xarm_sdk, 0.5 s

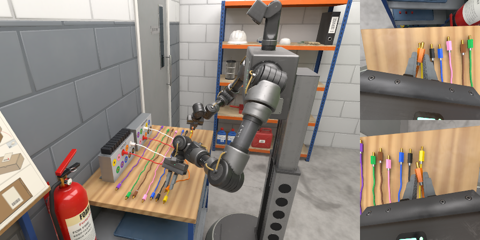R 441 -314 75, 25 -45 -86, -96 -26 -14, 15. L 444 325 75, 21 45 -87, 95 -30 7, 15. Base. Camera 213 1126 771, 20 -90 -40, -98 -22 0
right.set_servo_cartesian([440.7, -313.7, 75.2, -170.8, -29.7, -79.4])
right.set_gripper_position(115)
left.set_servo_cartesian([444.1, 324.7, 74.9, 175.3, -29.3, 74.6])
left.set_gripper_position(115)
base.move(0.0, 0.0, 0.0)

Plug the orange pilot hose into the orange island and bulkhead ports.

right.set_servo_cartesian([512.5, -277.6, 98.5, -173.3, -29.9, -56.6])
right.set_gripper_position(0)
left.set_servo_cartesian([516.3, 257.8, 97.2, 177.0, -29.4, 52.7])
left.set_gripper_position(0)
base.move(0.1, 0.0, 0.0)
